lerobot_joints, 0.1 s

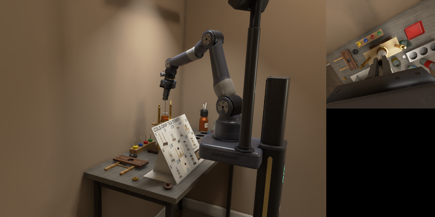R joints 21 27 82 2 59 -11, 522 -167 348, 20 -4 -98, -19 -98 0, 12. Torso joints 575. Base. Camera -305 1444 614, 46 -87 -18, -88 -47 3
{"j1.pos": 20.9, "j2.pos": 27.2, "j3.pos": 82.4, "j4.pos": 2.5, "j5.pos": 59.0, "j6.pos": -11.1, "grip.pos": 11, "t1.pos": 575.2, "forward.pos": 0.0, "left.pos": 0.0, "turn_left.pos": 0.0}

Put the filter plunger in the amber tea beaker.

{"j1.pos": 20.9, "j2.pos": 27.5, "j3.pos": 82.6, "j4.pos": 2.5, "j5.pos": 58.5, "j6.pos": -11.2, "grip.pos": 0, "t1.pos": 575.2, "forward.pos": 0.0, "left.pos": 0.1, "turn_left.pos": 0.0}
